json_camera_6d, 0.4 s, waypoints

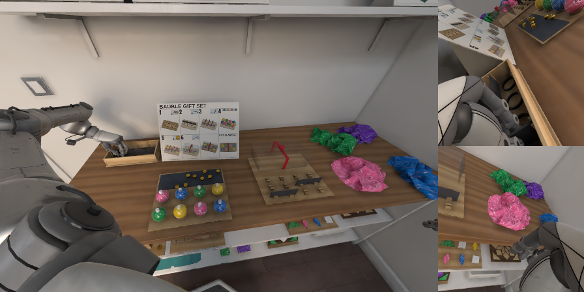R 550 249 351, 0 77 64, 46 -57 68, 104, tips 9 -10 133, 25 112 135, 6 113 135, -11 113 131. L -526 44 783, 5 75 66, -98 17 -11, 2, tips 17 -41 134, 25 -58 136, 7 -59 135, -11 -47 60. Base. Head 27 40. Camera 1376, 0 -77 -64
{"right": {"position": [0.550, 0.249, 0.351], "rotation": [-0.889, -0.292, 0.352, 0.457, -0.569, 0.683], "gripper": 0.104, "thumb": [0.009, -0.010, 0.133], "index": [0.025, 0.112, 0.135], "middle": [0.006, 0.113, 0.135], "ring": [-0.011, 0.113, 0.131]}, "left": {"position": [-0.526, 0.044, 0.783], "rotation": [0.197, 0.642, -0.741, -0.979, 0.170, -0.112], "gripper": 0.002, "thumb": [0.017, -0.041, 0.134], "index": [0.025, -0.058, 0.136], "middle": [0.007, -0.059, 0.135], "ring": [-0.011, -0.047, 0.060]}, "base": [0.000, 0.000, 0.000], "head": [0.475, 0.695]}

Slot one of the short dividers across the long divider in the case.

{"right": {"position": [0.550, 0.249, 0.351], "rotation": [-0.889, -0.292, 0.352, 0.457, -0.570, 0.682], "gripper": 0.104, "thumb": [0.009, -0.010, 0.133], "index": [0.025, 0.112, 0.135], "middle": [0.007, 0.113, 0.135], "ring": [-0.011, 0.113, 0.131]}, "left": {"position": [-0.525, 0.044, 0.783], "rotation": [0.197, 0.642, -0.741, -0.979, 0.170, -0.112], "gripper": 0.017, "thumb": [0.016, -0.034, 0.134], "index": [0.025, -0.066, 0.136], "middle": [0.007, -0.067, 0.136], "ring": [-0.011, -0.046, 0.066]}, "base": [0.000, 0.000, 0.000], "head": [0.474, 0.695]}
